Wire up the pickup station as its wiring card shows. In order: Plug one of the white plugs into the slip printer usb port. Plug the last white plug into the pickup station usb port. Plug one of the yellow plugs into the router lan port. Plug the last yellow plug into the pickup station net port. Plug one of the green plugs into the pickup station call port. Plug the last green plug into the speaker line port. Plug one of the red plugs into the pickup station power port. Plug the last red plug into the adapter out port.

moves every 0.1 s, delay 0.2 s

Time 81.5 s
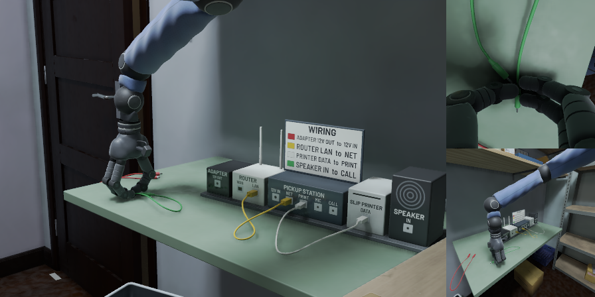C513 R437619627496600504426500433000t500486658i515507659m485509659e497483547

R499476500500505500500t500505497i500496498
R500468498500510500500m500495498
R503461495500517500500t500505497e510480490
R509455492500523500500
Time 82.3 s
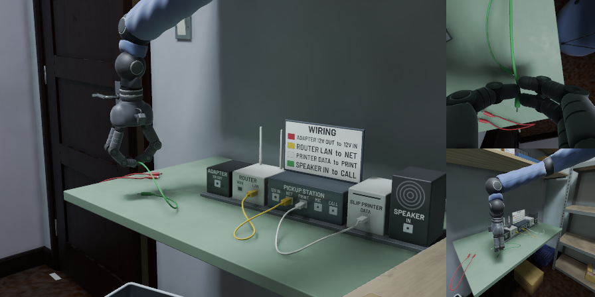C513 R443591622498600507405501469000t500486659i515505659m485509660e506468533

R520453482505531503500e517467460
R520453483505531504500
R519453483506530505500e514468456
R518455482507529505500
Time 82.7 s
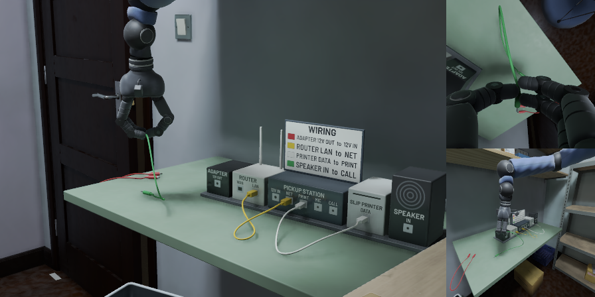C513 R453570615500599516401497517000t500486659i515505659m485509660e514456516

R518455483508528505500
R516461485508525505500e507487454
R513468488506520504500
R509476492505514503500
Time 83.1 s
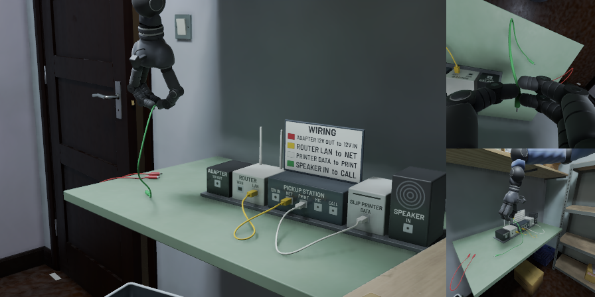C513 R462550607502596527419486556000t500486659i515505659m485509660e518446495

R505485495503509502500
R502491498501505501500
hold
hold
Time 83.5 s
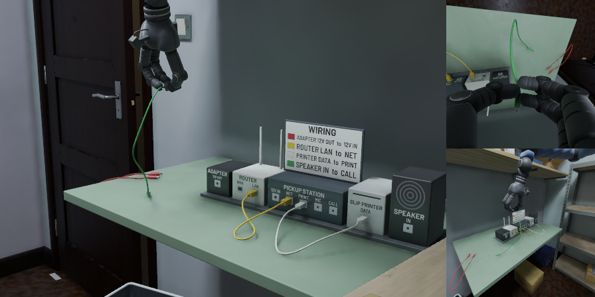C513 R466542604504594533431479570000t500486659i515505659m485509660e519443488

hold
hold
hold
hold
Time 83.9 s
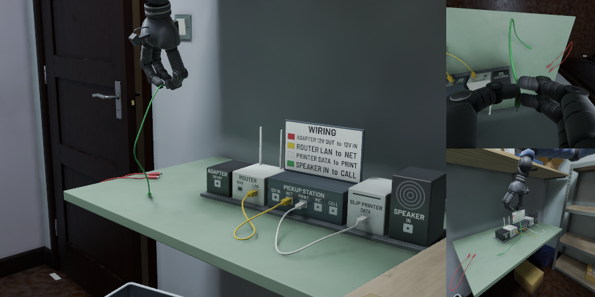C513 R466541604504594533433479571000t500486659i515505659m485509660e519443487

hold
hold
hold
hold
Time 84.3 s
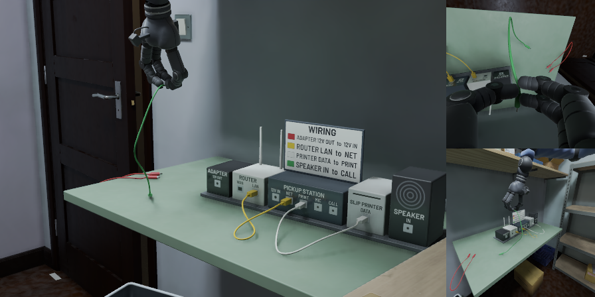C513 R466541604504594533433479571000t500486659i515505659m485509660e519443487

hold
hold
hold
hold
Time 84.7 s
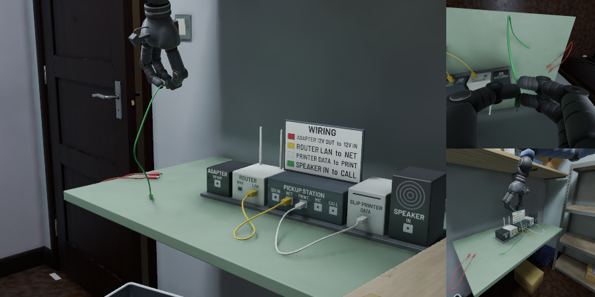C513 R466541604504594533433479571000t500486659i515505659m485509660e519443487

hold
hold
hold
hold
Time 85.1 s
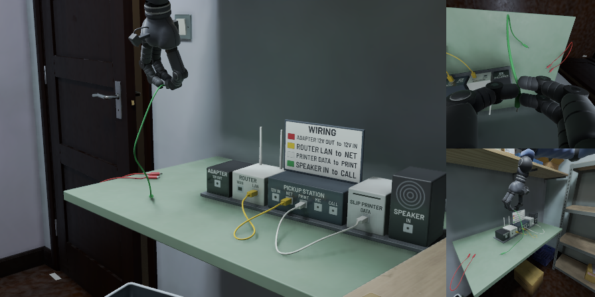C513 R466541604504594533433479571000t500486659i515505659m485509660e519443487

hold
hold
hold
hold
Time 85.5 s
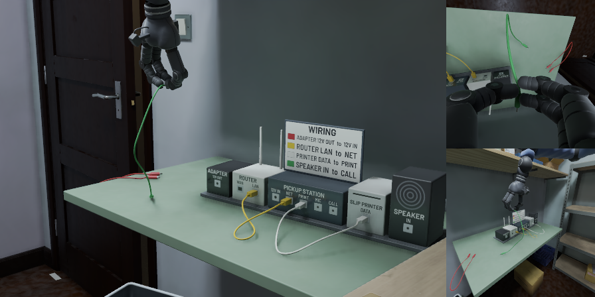C513 R466541604504594533433479571000t500486659i515505659m485509660e519443487

R500495498501500500500
R502491496
R505484491501500500500
R508477488501500500500
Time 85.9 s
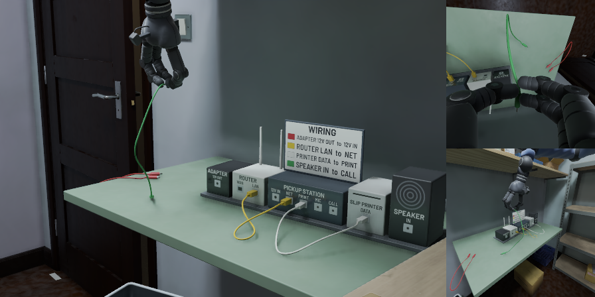C513 R467540603504594533433478570000t500486659i515505659m485509660e519443486

R511468483502500500500
R516462479502499500500e498482455
R522459474
R528460469501499500500
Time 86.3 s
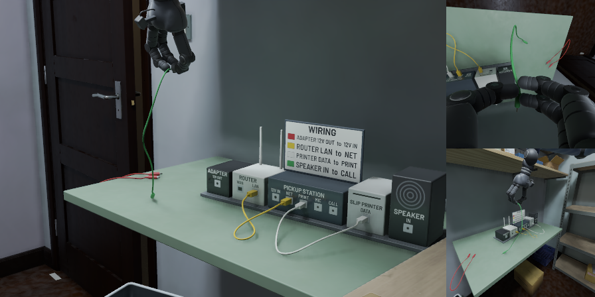C513 R472529597504593536433476570000t500486659i515505659m485509660e519439475

R534469465500499500500
R539478461497498500500e490496446
R543487460496498499500e489498451
R543495461495499498500e490502458
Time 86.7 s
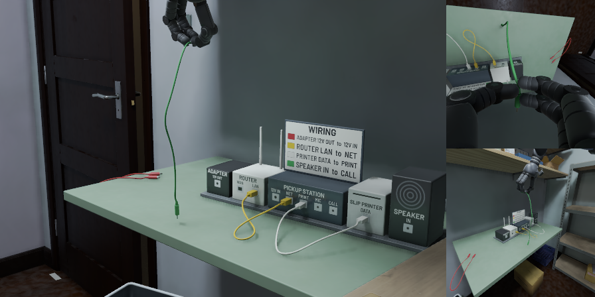C513 R488513580503593536431476568000t500486659i515505659m485509660e515431447

R543499461494499498500e490503464
R543499461494498498500e490504467
R543499460494498498500e490504469
R544499460495499498500e490504473
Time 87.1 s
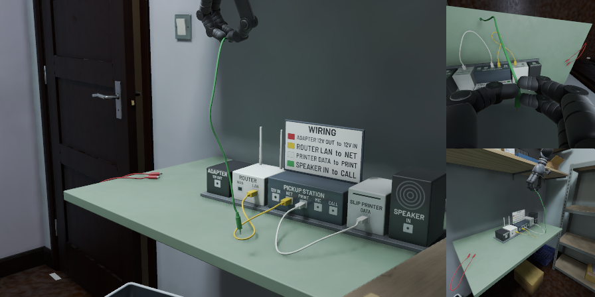C513 R506512564504595530429481568000t500486659i515505659m485509660e511432433

R543500460495499498500e490503475
R544499459494498497500
R544499460494498497500
R544499460494499498500e494502486
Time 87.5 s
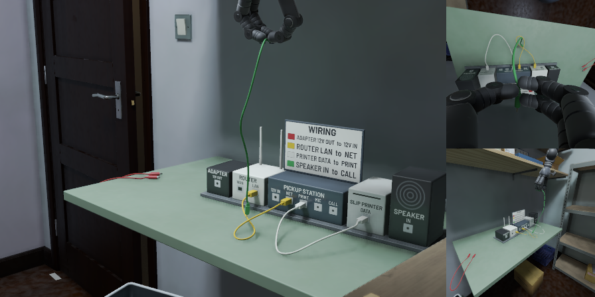C513 R529512543505597523426488566000t500486659i515505659m485509660e506433418

R543500460494499498500e493495486
R543502461494498497500e493489489
R541511463494498498500e495485495
R537522468494499499500e499489502
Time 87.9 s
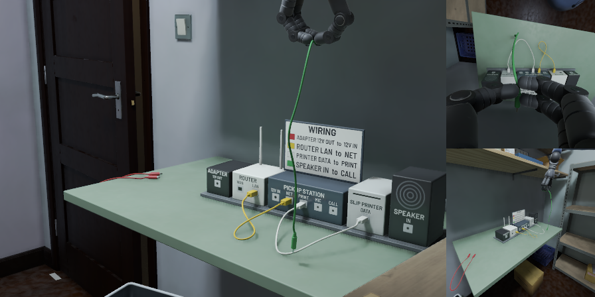C513 R549513524506599516424494565000t500486659i515505659m485509660e502431412

R527536478494499499500e504502507
R517548488494499500500e509511514
R508553497494500501500e512514520
R501553503495500502500e512515521
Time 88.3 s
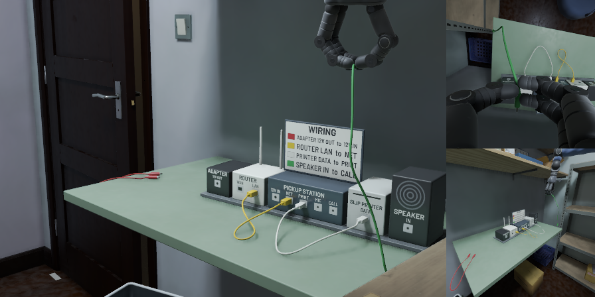C513 R562529513504600508423498563000t500486659i515505659m485509660e504430415

R496553509496500501500e512517522
R494552512497500500500e512518523
R491550517497500500500e512517525
R499498501500500500500
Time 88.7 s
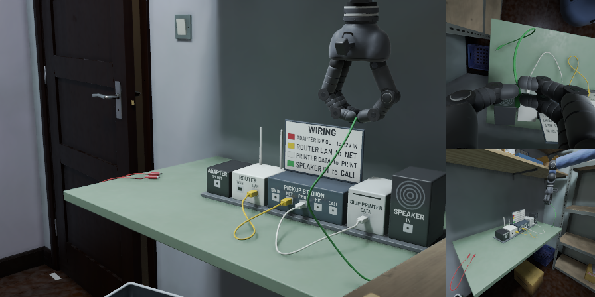C513 R562552515501600501423500563000t500486659i515505659m485509660e509437424

hold
hold
hold
hold
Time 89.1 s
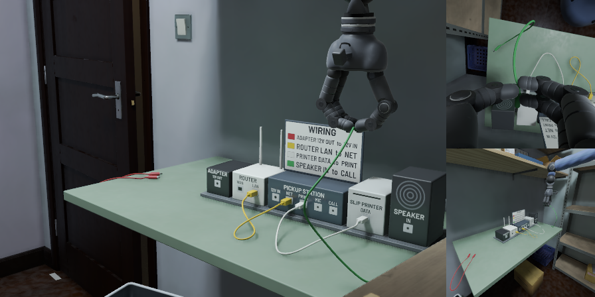C513 R562552516501600501423500563000t500486659i515505659m485509660e509437425

hold
R495500502501500499500
R490503504502500498500
R482507507503500497500
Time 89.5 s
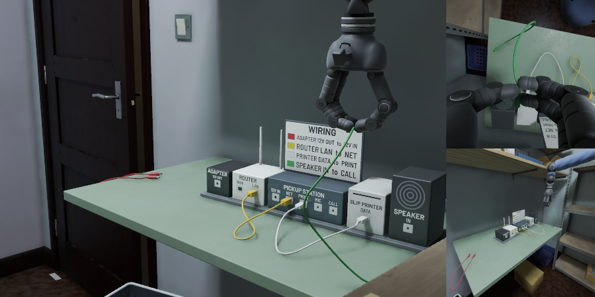C513 R561553516502600502423500563000t500486659i515505659m485509660e509437424

R475512510505500496500
R472522514506500496500
R474531519505500496500
R480539523504500497500e505516509
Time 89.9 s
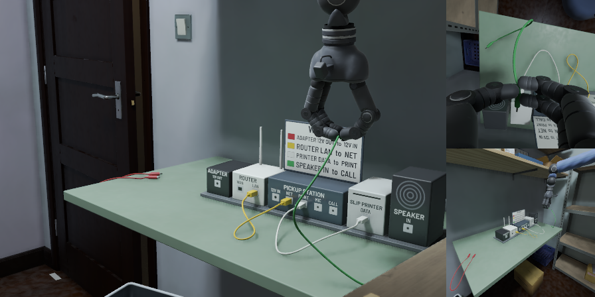C513 R553559521507599508423500563000t500486659i515505659m485509660e507441419

R485543525503500498500e508517517
R489546525e510519523
R492546526500500499500e513520532
R496544527497500499500e514521544
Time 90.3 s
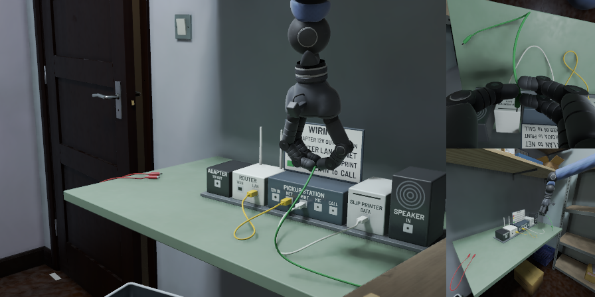C513 R546576530510599512423500563000t500486659i515505659m485509660e509446424

R499542529494500500500e516519557
R506538531492499501500
R511532531491499501500
R513525526494500500500
